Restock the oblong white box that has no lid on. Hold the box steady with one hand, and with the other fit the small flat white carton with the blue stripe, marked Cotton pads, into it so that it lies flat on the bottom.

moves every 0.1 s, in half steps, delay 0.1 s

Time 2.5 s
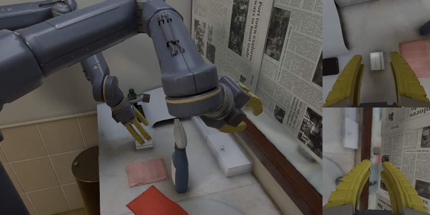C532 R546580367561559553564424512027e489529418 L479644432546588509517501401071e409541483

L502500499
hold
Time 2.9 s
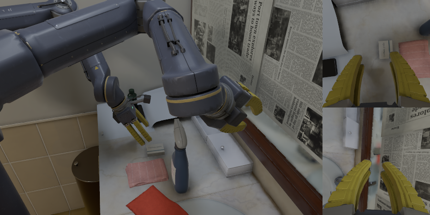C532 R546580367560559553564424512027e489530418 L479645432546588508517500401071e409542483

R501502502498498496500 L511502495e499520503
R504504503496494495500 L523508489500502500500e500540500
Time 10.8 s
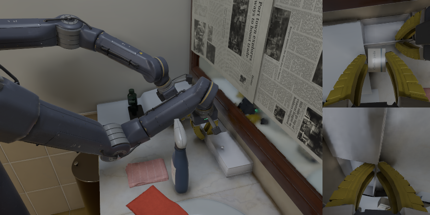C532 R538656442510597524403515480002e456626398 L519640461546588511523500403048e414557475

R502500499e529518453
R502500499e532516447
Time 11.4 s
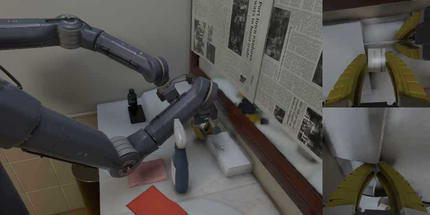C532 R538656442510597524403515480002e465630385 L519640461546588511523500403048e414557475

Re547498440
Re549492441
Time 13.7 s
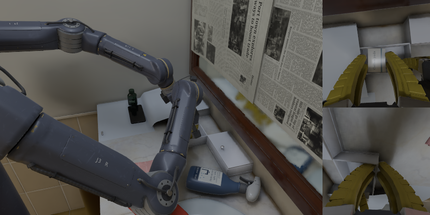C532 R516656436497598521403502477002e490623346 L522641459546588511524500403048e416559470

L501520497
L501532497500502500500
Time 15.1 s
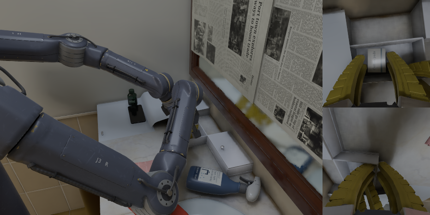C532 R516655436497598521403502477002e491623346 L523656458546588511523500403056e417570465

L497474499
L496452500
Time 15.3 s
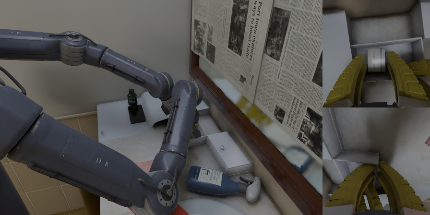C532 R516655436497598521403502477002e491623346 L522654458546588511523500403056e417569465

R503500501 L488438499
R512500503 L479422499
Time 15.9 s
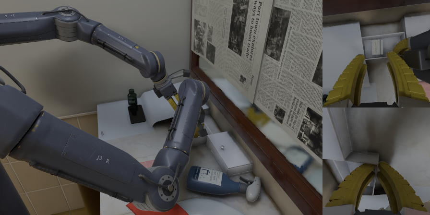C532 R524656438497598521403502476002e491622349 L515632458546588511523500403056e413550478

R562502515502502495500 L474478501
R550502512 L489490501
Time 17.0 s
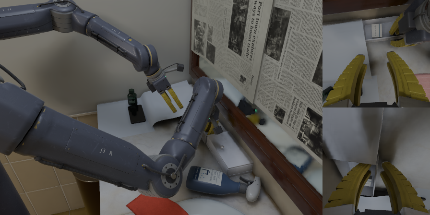C532 R537656441502598522403507477025e494618356 L510628458546588511523500403056e409543483

R499468498
R494442492500496500500
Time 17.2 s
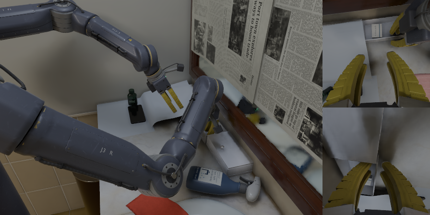C532 R537654441502598522403507477025e494617356 L510628458546588511523500403056e409543483

R487428482498490501540
R477434462499480503540
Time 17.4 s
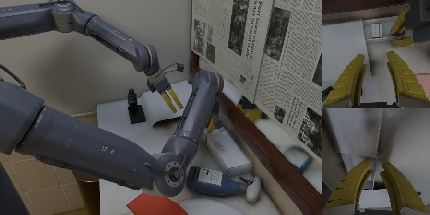C532 R536647440502598522403507475025e496616355 L510628458546588511523500403056e409543483

R471452443499468503540e522484443
R472466432497464504540e518486436
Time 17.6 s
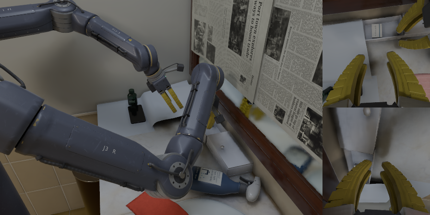C532 R533640435499598521406507467025e499613351 L510628458546588511523500403056e409543483

R477476429497464504540e517484434
R484484430497462504540e515482435
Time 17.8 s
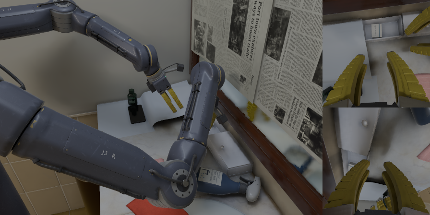C532 R530637428496598520411506455042e501611344 L510628458546588510523500403056e409543483

R490492427498462505540e510484438
R494498427498462505538
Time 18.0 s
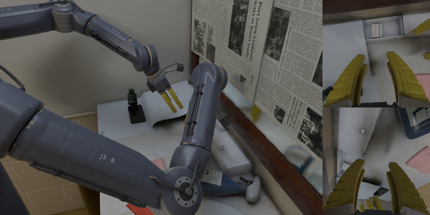C532 R529636420493598519418505443066e502610337 L510628458546588510523500403056e409543483

R498502426497462504500
R500502427497464504500
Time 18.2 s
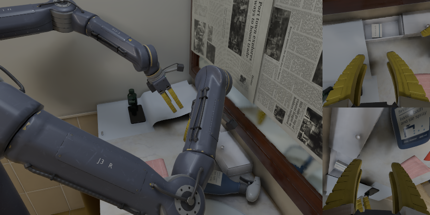C532 R529635412489598517427504432080e503608330 L510628458546588510523500403056e409543483

R503504428497464504500e499490447
R503506428497464504500e496492449
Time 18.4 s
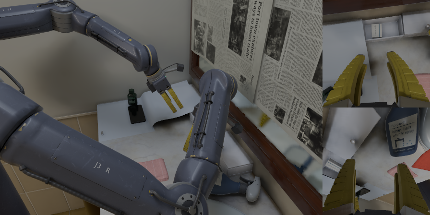C532 R529636405486598515437502422100e503607323 L510628458546588510523500403056e409543483

R501506428498464501500e496490449
R503504432498466501500e499482447
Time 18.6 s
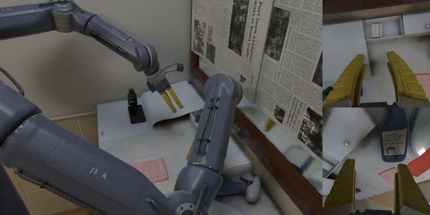C532 R529636397483598512448502414100e503606318 L510628458546588510523500403056e409543483

R502504439497470504500e504472449
R503502454496478502500e506474462
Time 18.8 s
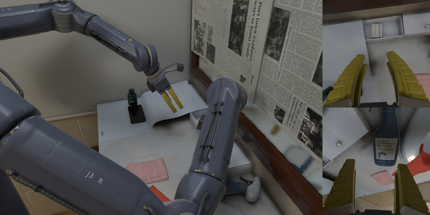C532 R529637389482598509459501409100e502605312 L510628458546588511523500403056e409543483

R501502471498486501500
R500500487
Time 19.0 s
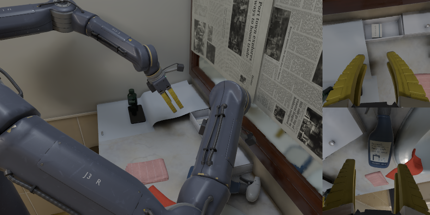C532 R530637385481598507466500406100e503602307 L510628458546588511523500403056e409543483

R500500496500498500500
R500500500
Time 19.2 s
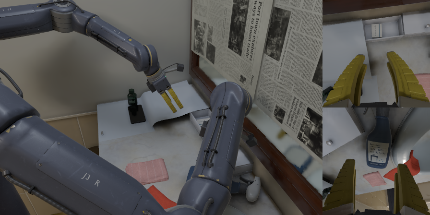C532 R530637384480598507468500405100e503601306 L510628458546588511523500403056e409543483

hold
R500502500
R505514497496500500500
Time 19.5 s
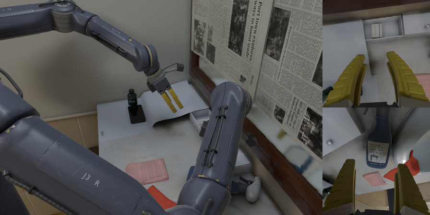C532 R530637384481598507468500405100e503601306 L510628458546588511523500403056e409543483

R510530493493498499500
R514550491491496500500
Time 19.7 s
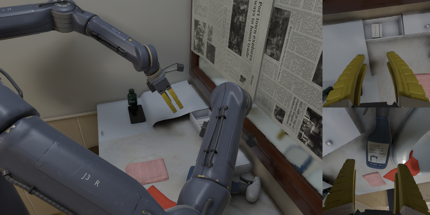C532 R530638384481598505468499405100e503601306 L510628458546588511523500403056e409543483

R515562490490496498500
R510560493492498497500e479540521
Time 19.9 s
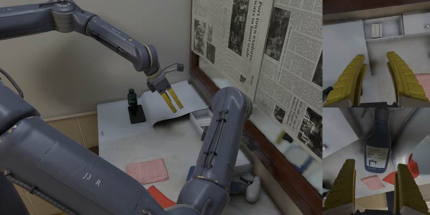C532 R531643383480598502470496405100e502603308 L510628458546588511523500403056e409543483

R503548496497500499495e477538517
R500538500e479532512
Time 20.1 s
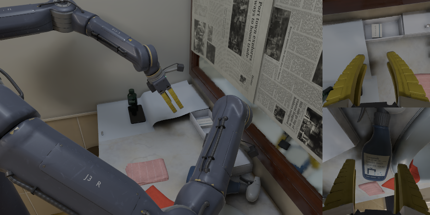C532 R533650382481598499471493405100e500607310 L510628458546588511523500403056e409543483

R500530500499500498500e485524510
R500518500
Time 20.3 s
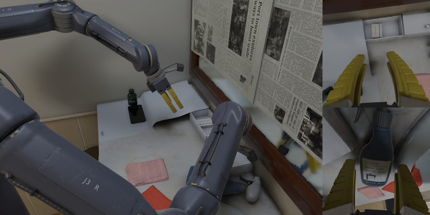C532 R533654382481598499470493405100e498611312 L510628458546588511523500403056e409543483

hold
hold
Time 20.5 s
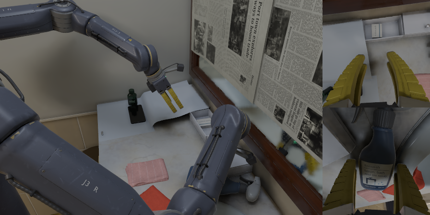C532 R533656382481598498470493405095e496613312 L510628458546588511523500403056e409543483

R498500501500500500486
hold
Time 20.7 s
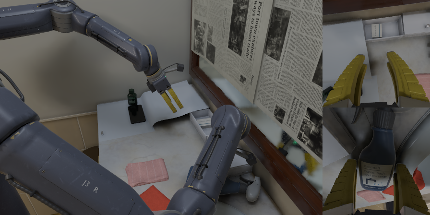C532 R533657382481598498470493405095e496613312 L510628458546588511523500403056e409543483

R500500500
hold
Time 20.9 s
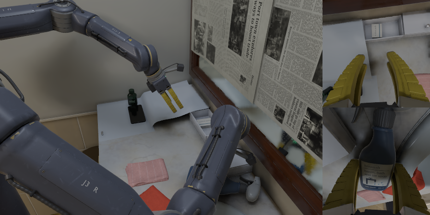C532 R533657382481598498470493405082e496613312 L510628458546588511523500403056e409543483

hold
hold
R500500500500500500496
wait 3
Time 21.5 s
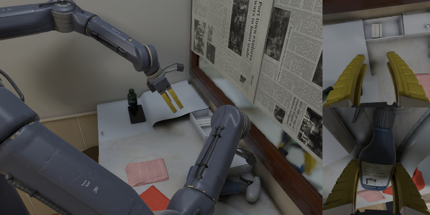C532 R533657382481598498470493405082e496613312 L510628458546588511523500403056e409543483

hold
R500500500500500500505
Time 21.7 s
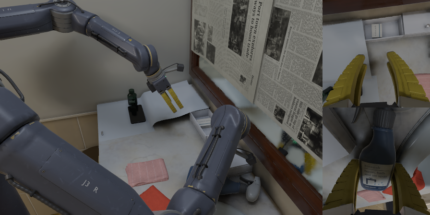C532 R533656382481598498470493405081e496613312 L510628458546588511523500403056e409543483

R497494499
R493482499
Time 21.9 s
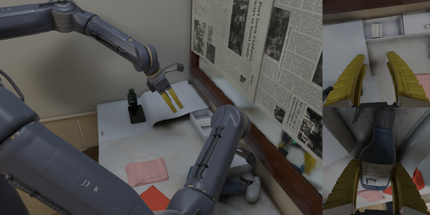C532 R533656382481598498470493405080e496613312 L510628458546588511523500403056e409543483

R480470496501498493500
R465466492499496483500
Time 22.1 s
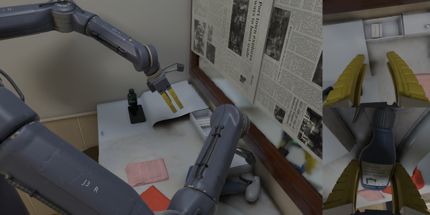C532 R532655382481598498470493405080e497612311 L510628458546588511523500403056e409543483

R457468494497494475500
R462474500497492470500e488504475
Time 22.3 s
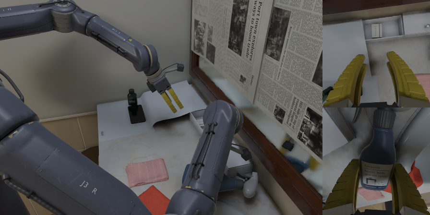C532 R528652381488599498471494404080e497610307 L510628458546588511523500403056e409543483

R472480507498492468500e489506485
R478482510498492468500e498494487
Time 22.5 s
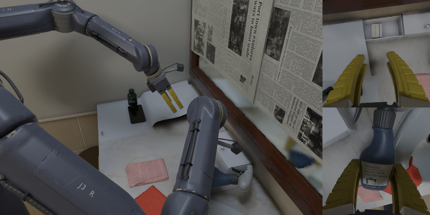C532 R524649381500600497473497404080e495610304 L510628458546588510523500403056e409543483

R482482509498492468500e504490489
R484484508497490466500e497500495
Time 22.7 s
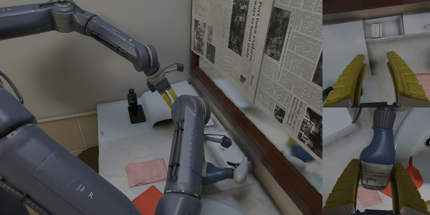C532 R522647382513599496476499403080e495610303 L510628458546588511523500403056e409543483

R484486508497490466500
R486484509497492466500
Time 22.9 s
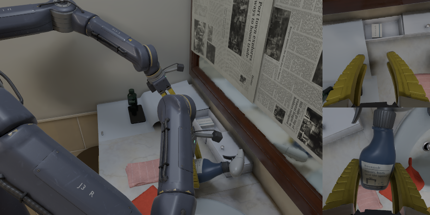C532 R520645383526597496479501402080e495610302 L510628458546588511523500403056e409543483

R488484508499492465500
R487484506499492465500
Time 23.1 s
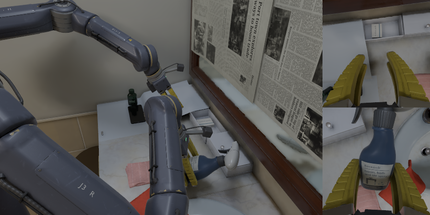C532 R518644384538592496483503402080e494611303 L510628458546588511523500403056e409543483

R488486503497492466500
R490486503497492466500e478524500
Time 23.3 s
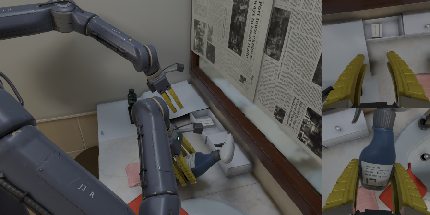C532 R517642384550586497486505401080e492614303 L510628458546588511523500403056e409543483

R492488502497492466500e472528498
R492490502497492466500e475522494
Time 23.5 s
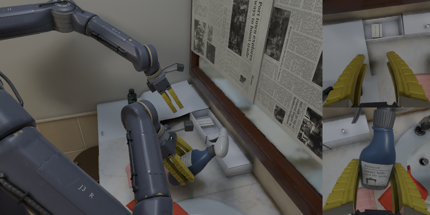C532 R516641385561579498490505401080e490616303 L510628458546588511523500403056e409543483

R492492502497492466500e489508492
R494494501499492465500e500496491
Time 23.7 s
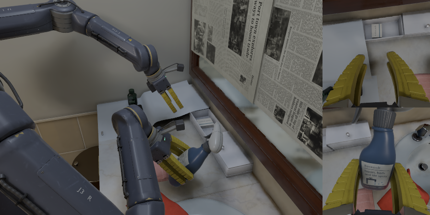C532 R515640385571570499494505400080e487619302 L510628458546588511523500403056e409543483

R496496500499492465500
R496498500497492466500
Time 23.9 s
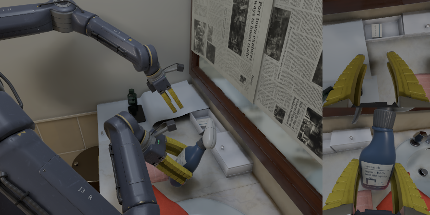C532 R515639385580560501497505400080e487618301 L510628458546588511523500403056e409543483

R496500502497492466500
R496502502497492466500
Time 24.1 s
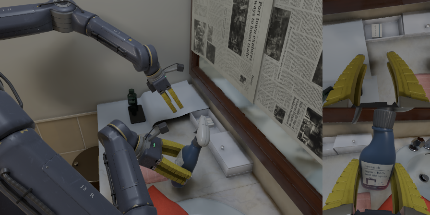C532 R514639385587550503501504400080e487618301 L510628458546588511523500403056e409543483

R498504501497490466500
R498504501498492468500
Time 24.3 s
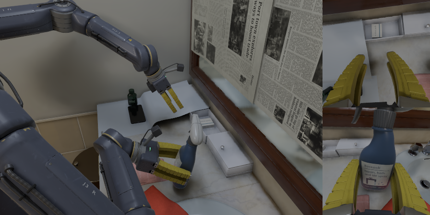C532 R514640385592538505504503400080e488617301 L510628458546588511523500403056e409543483

R496504502499494474500
R496502502499496483500
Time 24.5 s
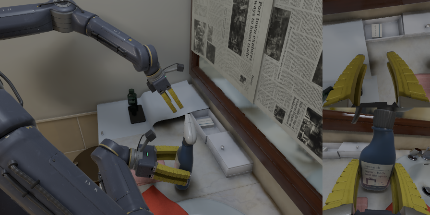C532 R514640385596526508508501400080e489616301 L510628458546588511523500403056e409543483

R498500501500496491500
hold
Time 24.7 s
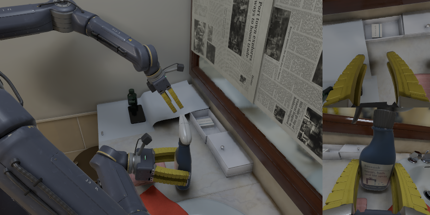C532 R513641385598519510510500400080e489616301 L510628458546588511523500403056e409543483

hold
hold
